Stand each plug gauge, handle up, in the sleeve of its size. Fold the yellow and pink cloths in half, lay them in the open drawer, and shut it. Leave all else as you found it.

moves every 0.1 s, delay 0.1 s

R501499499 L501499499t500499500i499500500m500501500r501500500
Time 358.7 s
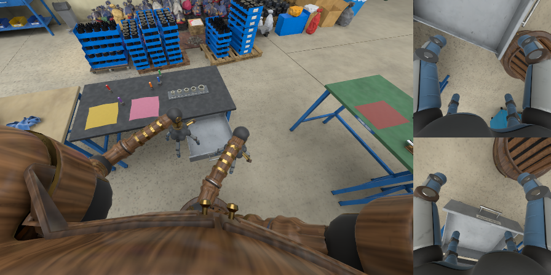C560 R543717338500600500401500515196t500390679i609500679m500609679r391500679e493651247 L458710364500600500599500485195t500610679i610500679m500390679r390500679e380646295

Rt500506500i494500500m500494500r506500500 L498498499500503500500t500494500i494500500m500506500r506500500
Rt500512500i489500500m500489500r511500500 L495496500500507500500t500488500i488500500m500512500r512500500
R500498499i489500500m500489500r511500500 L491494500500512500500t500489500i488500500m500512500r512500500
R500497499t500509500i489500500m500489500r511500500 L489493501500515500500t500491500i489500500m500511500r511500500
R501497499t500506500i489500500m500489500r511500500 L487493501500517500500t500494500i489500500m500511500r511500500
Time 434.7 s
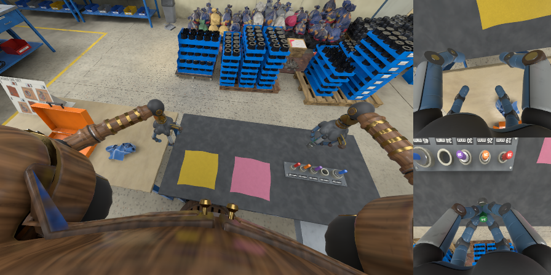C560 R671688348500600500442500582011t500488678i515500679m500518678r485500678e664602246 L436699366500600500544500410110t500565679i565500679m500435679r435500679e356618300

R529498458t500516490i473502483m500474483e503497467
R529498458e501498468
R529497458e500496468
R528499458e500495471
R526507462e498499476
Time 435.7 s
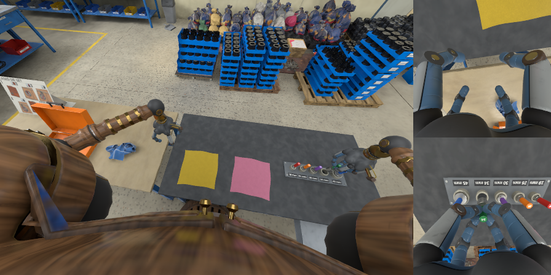C560 R696702314499600500442500582011t500488678i515500679m500518678r485500678e662605218 L436699367500600500544500410110t500565679i565500679m500435679r435500679e356619300

R498508499
R498500499500500499500i473503482m500473483r523501485
hold
hold
hold
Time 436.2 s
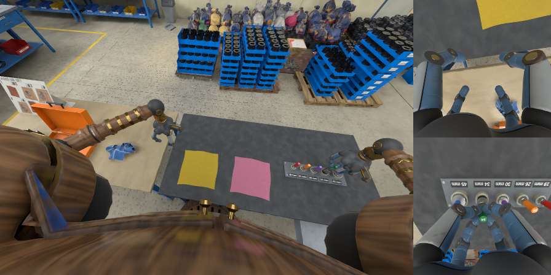C560 R696706314500600499442501582011t500488678i515500679m500518678r485500678e661608219 L436699367500600500544500410110t500565679i565500679m500435679r435500679e356618300

hold
hold
hold
R498497499
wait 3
R499499499501500500500
R500501497502500501500
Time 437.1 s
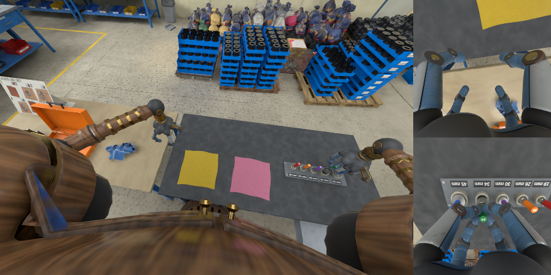C560 R696706314500600500442500582011t500488678i515500679m500518678r485500678e661608219 L436699367500600500544500410110t500565679i565500679m500435679r435500679e356618300

R501502496503500501500
R500502497502500501500t501515490i473504482r523502485
R498503498
R498504499
R499504500
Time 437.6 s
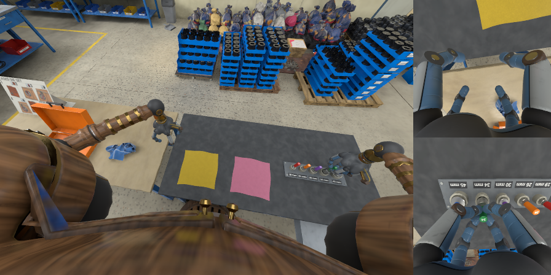C560 R696708313498600502442497582011t500488678i515500679m500518678r485500678e660610217 L436699367500600500544500410110t500565679i565500679m500435679r435500679e356618300

R499503500
R499503499
R499503499
R499503499
R499503499
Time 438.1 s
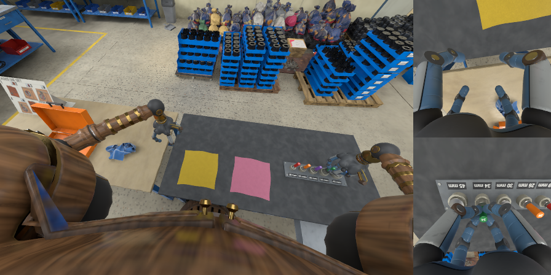C560 R696711313498600502442497582011t500488678i515500679m500518678r485500678e660611218 L436699367500600500544500410110t500565679i565500679m500435679r435500679e356618300

R499503499
R499503499
R499503499
R498503499t501514491i473504482
R498501499
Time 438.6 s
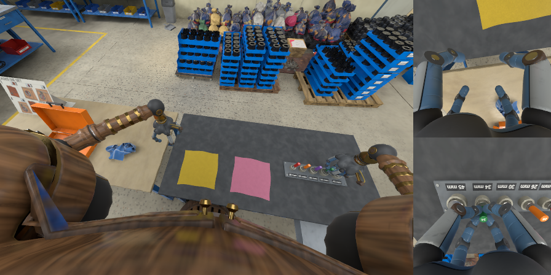C560 R696714313498600502442497582011t500488678i515500679m500518678r485500678e659613219 L436699367500600500544500410110t500565679i565500679m500435679r435500679e356618300

hold
hold
R499500499t500508495i485503491m500484491r513501492 L501500501500502500500
R499499499t500501499i498500499m500498499r501500499 L503500502500504500500
Rt500499500i501500500m500501500r499500500 L504499503500506500500
R499498499t500499500i501500500m500501500r499500500 L505499504500507500500
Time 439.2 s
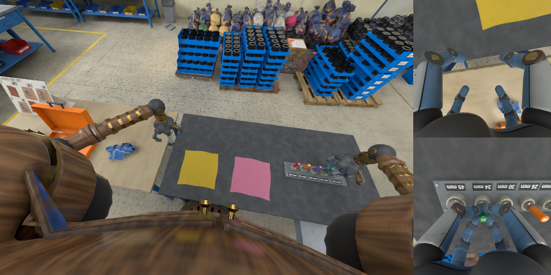C560 R696715313499600502442497582013t500487678i516500679m500519679r484500678e659613219 L437699367499600500542500409110t500565679i565500679m500435679r435500679e357618301

Rt500498500i502500500m500501500r499500500 L506500505500509500500
R499495499t500498499i502500499m500502499r498500499 L507500505500510500500
R499484499t500490500i509500499m501508499r492500499e504491499 L507500506500509501500
R497472500t500485501i513500500m501515499r484500500e506486496 L508500506500509501500
R489467504t500482501i518500500m500518500r480500500e506486496 L508499505500510500500
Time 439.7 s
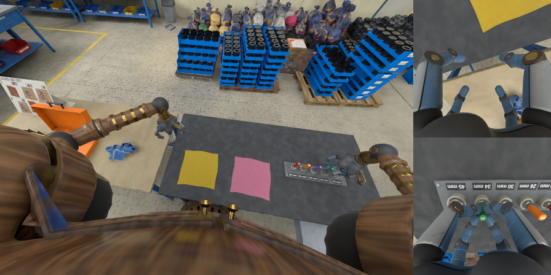C560 R696712313499600502442497582020t500483678i519500678m500523678r480500678e660611218 L441699370498600500526500403110t500565679i565500679m500435679r435500679e359616308

R478468508t500481501i519500501m500519501r480500501e505488498 L507499505500510500500
R465480514t500481500i519500501m500518501r482500501e502496504 L507500506500510500500
R455493519500500500500t500481500i519500501m500518501r482500501e500504510 L507500507500510500500
R451500521t500482500i519500500m500519500r482500500 L507500507500510500500
R452499520499499499500t500482500i519500500m500519500r481500500 L508500506500510500500
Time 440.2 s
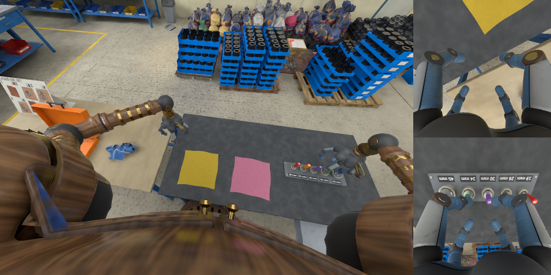C560 R682699319499600503442497582076t500454679i545500679m500549679r453500679e661608217 L446699374498600500506500400110t500565679i565500679m500435679r435500679e363613315

R451499520t500487500i514500500m500512500r488500500 L508500505500509500500
R451500520m500505500r493500500 L508500505500509500500
R451499520e498508524 L507500505500510500500e509492514
R452499520500500500500m500499500e498506526 L507499506500510500500
R452500520 L508499506500510500500
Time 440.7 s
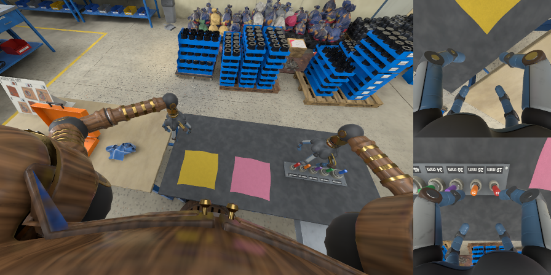C560 R655700331501600502442499581111t500435679i564500679m500566679r436500679e660613226 L451699378497600500487499401110t500565679i565500679m500435679r435500679e367610321

R451499520500500500500 L508500505500510500500
R452498520500500499500 L507500506500510500500
R451499520500499499500 L508500506500510500500
R452500520e491508537 L508499506500509500500
R452499521 L507499506500509501500
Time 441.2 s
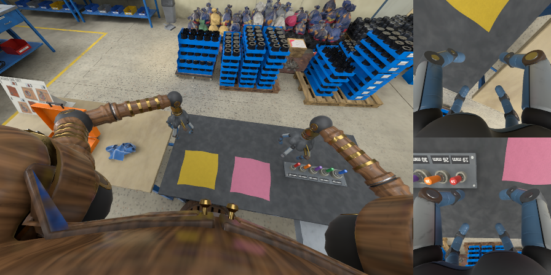C560 R626700344502600501442500581110t500435679i564500679m500565679r436500679e656619246 L456700382496600500466498406110t500565679i565500679m500435679r435500679e373607328

R452499520500500500500 L508500505500510501500
R452500519 L508500505500510500500
R452500520500499499500 L508499505500510500500
R452499520e482506542 L508499505500510500500
R452499520e480505542 L508500505500510500500
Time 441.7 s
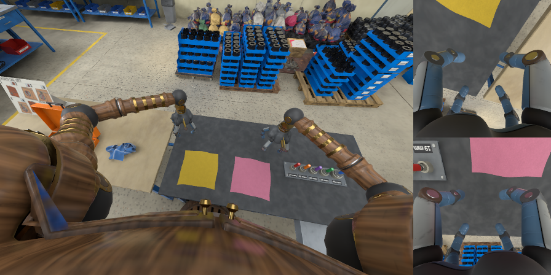C560 R602700354503600501441501581110t500435679i564500679m500565679r436500679e649624262 L460700385495600500451497413110t500565679i565500679m500435679r435500679e377606332

R452499520500500500500e477506540 L508500506500509500500
R452499520e475505540 L508499506500509500500
R452499519500500499500 L508499505500510500500
R453499519 L508500505500510500500
R452500520 L509500505500510500500
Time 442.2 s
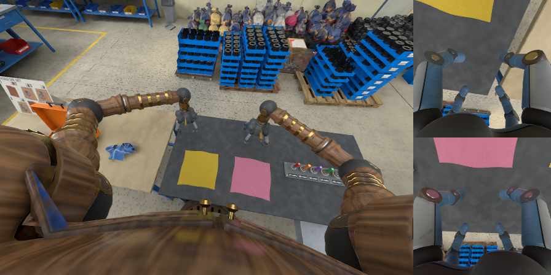C560 R576700366505600499441503581110t500435679i564500679m500565679r436500679e637626284 L465700388495600500435497424110t500565679i565500679m500435679r435500679e381604336

R453500520501499500500e468500537 L508499505500509501500
R454499519e467497536 L507499505500508501500e511494510
R456499519501500500500e466497534 L506499504500507500500
R459499517501500500500 L506499502501506500500
R467499513 L505499502501505500500
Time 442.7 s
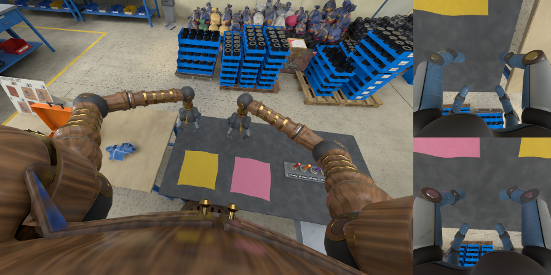C560 R550700377506600499441504581110t500435679i564500679m500565679r436500679e619626303 L470700391494600500423496436110t500565679i565500679m500435679r435500679e387601341

R477499509501500500500 L503499501500504500500
R489499503
L501499499
hold
hold
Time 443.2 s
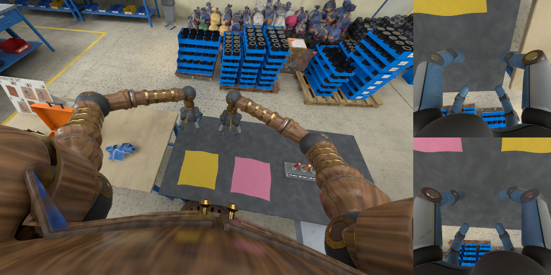C560 R539700382506600499441504581110t500435679i564500679m500565679r436500679e611626310 L471700392494600501420496441110t500565679i565500679m500435679r435500679e388601341

hold
hold
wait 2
R502500499
hold
hold
